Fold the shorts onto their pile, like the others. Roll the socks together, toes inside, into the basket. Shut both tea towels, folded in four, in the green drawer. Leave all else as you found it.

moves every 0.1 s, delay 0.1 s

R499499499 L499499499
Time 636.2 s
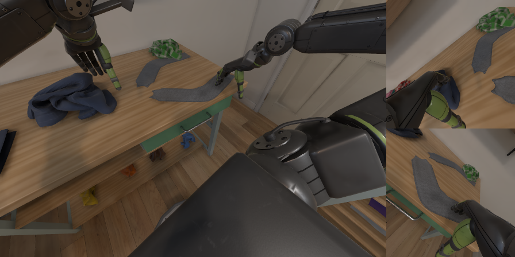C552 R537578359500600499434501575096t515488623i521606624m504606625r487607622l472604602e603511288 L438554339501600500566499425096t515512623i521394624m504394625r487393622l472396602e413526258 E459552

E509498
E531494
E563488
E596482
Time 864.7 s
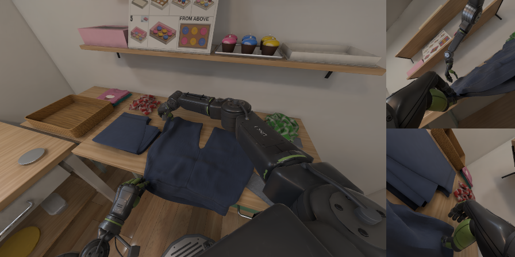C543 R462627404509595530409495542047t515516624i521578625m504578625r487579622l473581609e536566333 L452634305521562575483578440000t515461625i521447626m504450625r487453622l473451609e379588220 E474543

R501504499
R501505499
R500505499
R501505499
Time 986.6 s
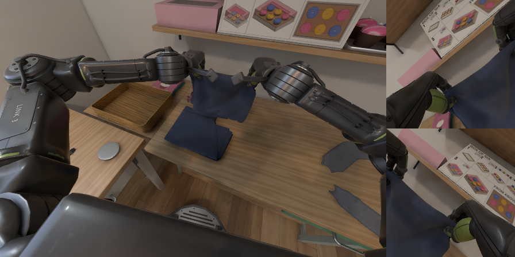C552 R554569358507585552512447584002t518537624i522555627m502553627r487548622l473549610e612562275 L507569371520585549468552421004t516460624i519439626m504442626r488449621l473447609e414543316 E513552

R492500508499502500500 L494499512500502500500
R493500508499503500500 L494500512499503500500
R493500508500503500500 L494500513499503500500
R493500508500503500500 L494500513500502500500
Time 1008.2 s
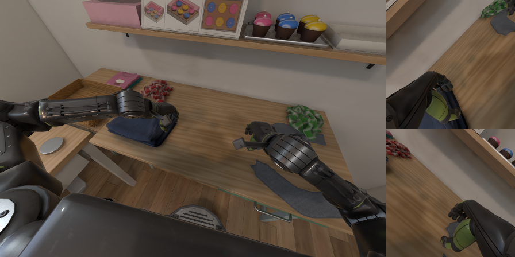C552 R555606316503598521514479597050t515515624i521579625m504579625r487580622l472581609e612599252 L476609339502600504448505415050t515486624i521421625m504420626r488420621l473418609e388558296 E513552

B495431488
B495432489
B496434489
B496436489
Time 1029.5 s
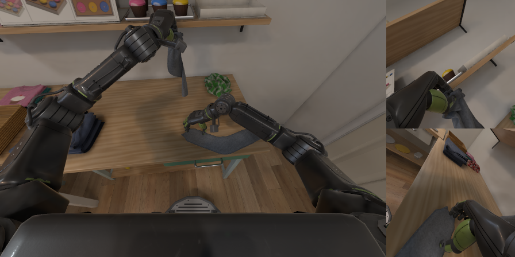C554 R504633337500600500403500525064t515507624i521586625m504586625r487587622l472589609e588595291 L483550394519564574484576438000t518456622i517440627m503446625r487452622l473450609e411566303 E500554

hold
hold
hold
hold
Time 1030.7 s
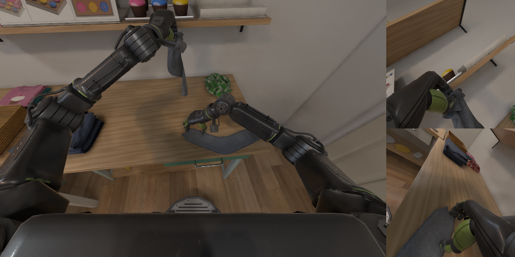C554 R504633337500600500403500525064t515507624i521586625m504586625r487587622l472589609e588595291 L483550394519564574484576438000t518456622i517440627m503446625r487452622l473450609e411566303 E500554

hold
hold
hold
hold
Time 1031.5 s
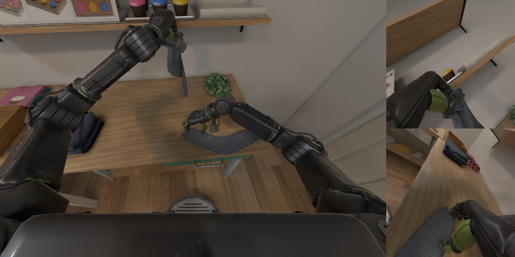C554 R504633337500600500403500525064t515507624i521586625m504586625r487587622l472589609e588595291 L483550394519564574484576438000t518456622i517440627m503446625r487452622l473450609e411566303 E500554

hold
hold
hold
hold
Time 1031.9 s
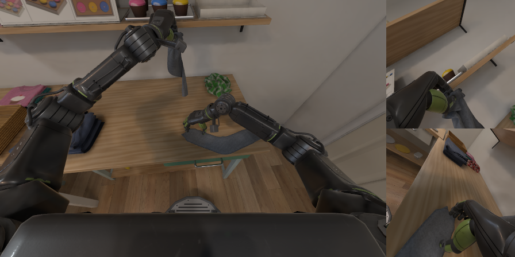C554 R504633337500600500403500525064t515507624i521586625m504586625r487587622l472589609e588595291 L483550394519564574484576438000t518456622i517440627m503446625r487452622l473450609e411566303 E500554

hold
hold
hold
hold
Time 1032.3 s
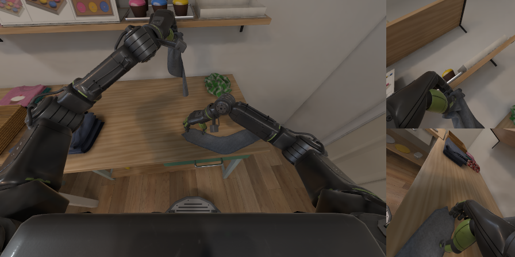C554 R504633337500600500403500525064t515507624i521586625m504586625r487587622l472589609e588595291 L483550394519564574484576438000t518456622i517440627m503446625r487452622l473450609e411566303 E500554

hold
hold
hold
hold
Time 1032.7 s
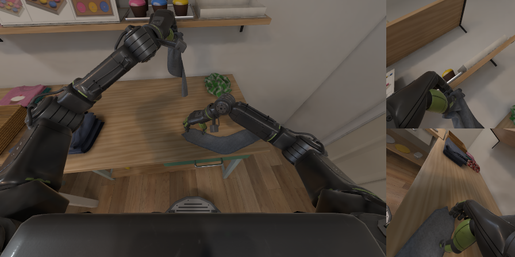C554 R504633337500600500403500525064t515507624i521586625m504586625r487587622l472589609e588595291 L483550394519564574484576438000t518456622i517440627m503446625r487452622l473450609e411566303 E500554

hold
R500500498
R500503496
R500507494
R499508494
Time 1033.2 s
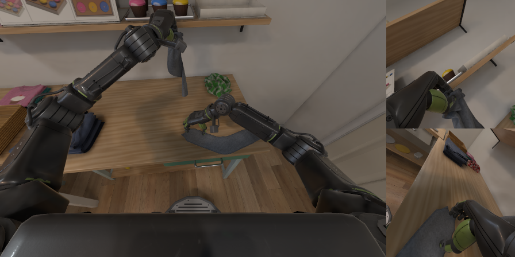C554 R504634337500600500403500525064t515507624i521586625m504586625r487587622l472589609e589595291 L483550394519564574484576438000t518456622i517440627m503446625r487452622l473450609e411566303 E500554

R499508494
R499506496
R500504498
R501504498t501501500
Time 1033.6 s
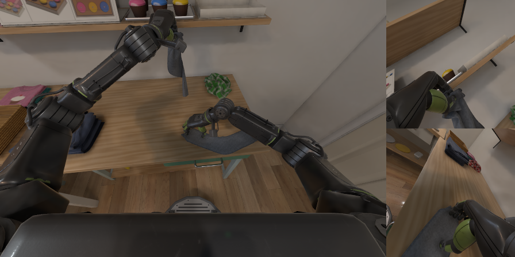C554 R503637335499600500403499525065t514506624i521586625m504586625r487587622l472589609e589597289 L483550394519564574484576438000t518456622i517440627m503446625r487452622l473450609e411566304 E500554

hold
Ri501501501m500501501
hold
R501503498t501502501
Ri500501500m500502501
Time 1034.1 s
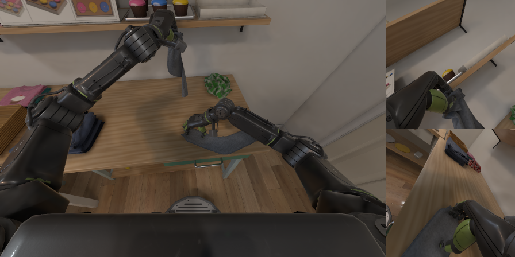C554 R503637336499600500403499525065t514506624i521586626m504586625r487587622l472589609e589597290 L483550394519564574484576438000t518456622i517440627m503446625r487452622l473450609e411566304 E500554

Rt502502501
hold
Rt501503500m500499500r500495500l500494500
Rt501513499i500494500m500496499
R500503498t502526497i500488499m500493499
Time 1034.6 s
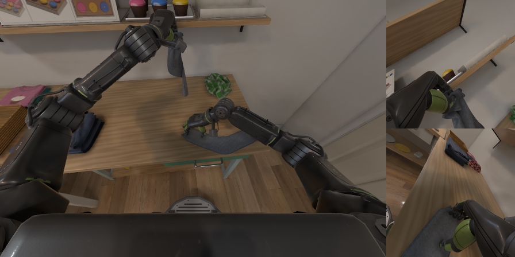C554 R503637336499600500403499525064t515507625i521587626m504586625r487586622l472587610e589597290 L483550394519564574484576438000t518456622i517440627m503446625r487452622l473450609e411566304 E500554

Rt503535493i499482498m500489499r500497500l500499500
Rt503531491i499481497m500486498r500492500l500493500
Rt502521492i500482496m500485498r500488500l500488500
Rt501512496i500486497m500488499r500488500l500488500
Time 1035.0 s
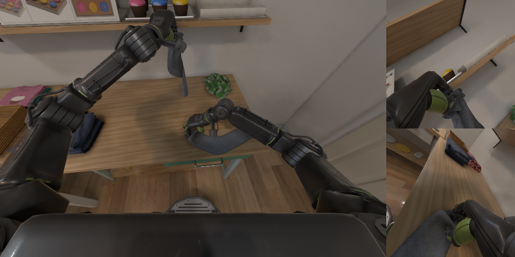C554 R503637335499600500403499525016t517541619i520569624m504574624r487579622l472581609e589597289 L483550394519564574484576438000t518456622i517440627m503446625r487452622l473450609e411566304 E500554

Rt500508498i500490498m500491499r500490500l500490500
R501501499t500509497i500489497m500492499r500492500l500493500
R501502499t500510496i500488497m500493499r500494500l500494500
R501503499t500512495i500487496m501493498r500495500l500496500
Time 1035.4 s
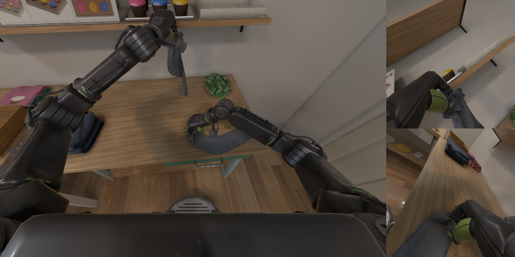C554 R503637335499600500403499525001t518547618i521563623m504563623r487565622l472567609e589597289 L483550394519564574484576438000t518456622i517440627m503446625r487452622l473450609e411566304 E500554

Ri499486496m501493498l500497500
R501503498t500513494i499486496m500492498r500497500l501497500
Rt500514494i500485496
R501503499i500485495m500492497r500498500l500498500
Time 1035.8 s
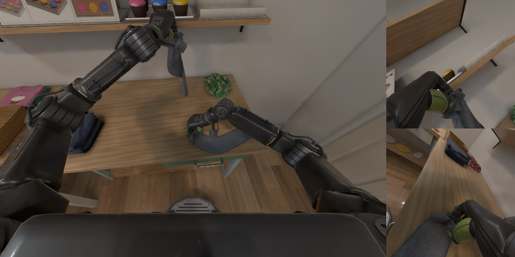C554 R503637335499600500403499525000t518546619i520562624m504561624r487560622l472562609e589597289 L483550394519564574484577438000t518456622i517440627m503446625r487452622l473450609e411566304 E500554

Rt501516492i500484494m501491497r500498500l500498500
R501503498i499483494r500497500l500498500
Rl500498500
Rt500517492m500491497
R501502499l500499500
Ri500482494
Rt501518491i500482493m501490496r500499500l500499500
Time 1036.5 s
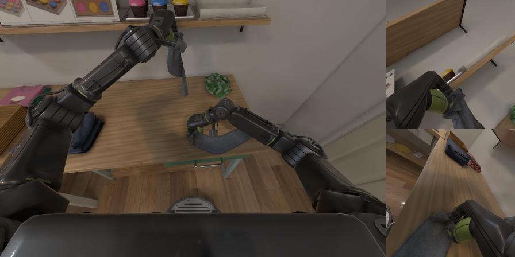C554 R503637335499600500403499525000t518546620i520562625m504560625r487556622l472558609e589597289 L483550394519564574484576438000t518456622i517440627m503446625r487452622l473450609e411566304 E500554

hold
Rt501519491i500481493l500499500
hold
Rm500490496r500499500l500499500
hold
Rt500520490m500489495l500499500
Rr500499500
hold
Ri498480492
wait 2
R504497498500498499500 L494499496
R506491498500497500500 L488499492
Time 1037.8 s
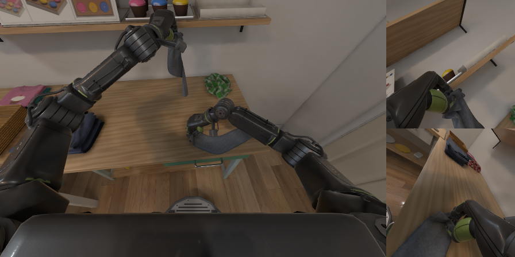C554 R503637335499600500403499525000t519546620i522562626m504559626r487553622l472556609e589597290 L483550394519564574484576438000t518456622i517440627m503446625r487452622l473450609e410566303 E500554

R506486499500496501500 L485499490
R505484500500496501500 L485498490
R506483500500496501500l500499500 L485498491
R506484500500496501500 L485499491
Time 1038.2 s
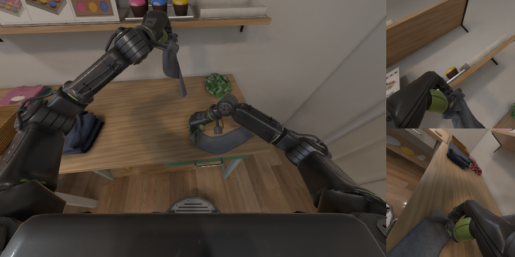C554 R505632335498600500402498520000t519546620i522562626m504559625r487553622l472556609e591595290 L478550391519564574484577438000t518456622i517440627m503446625r487452622l473450609e405567300 E500554

R506485499500496502500 L485500491500499500500e486497491
R506485499501495502500 L485499491
R506485500501495501500 L485498491
R506485500500496501500 L485499491
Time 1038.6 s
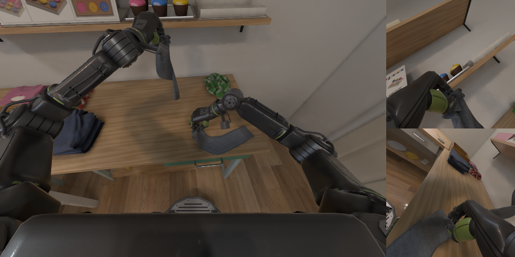C554 R508625335496600501401496513000t519546620i522562626m504559625r487553622l472555609e593591291 L470550387518564575485577438000t518456622i517440627m503446625r487452622l473450609e397566295 E500554

R506485500500496501500 L485499491
R506485499500496501500 L486499491
R506486500500495501500 L486499491
R506486502500493501500 L486499492
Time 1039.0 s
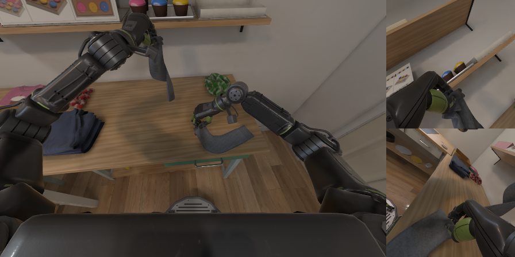C554 R510620336494600500400494508000t519546620i522562626m504559625r487553622l472555609e594589291 L464550384518564574485577438000t518456622i517440627m503446625r487452622l473450609e393566291 E500554

R506486503499493501500 L486499492500499500500
R506486502499493501500m500489496 L486499492
R506487502500493501500 L486499491500499500500
R505486502500493501500m501489495 L486498491500499500500
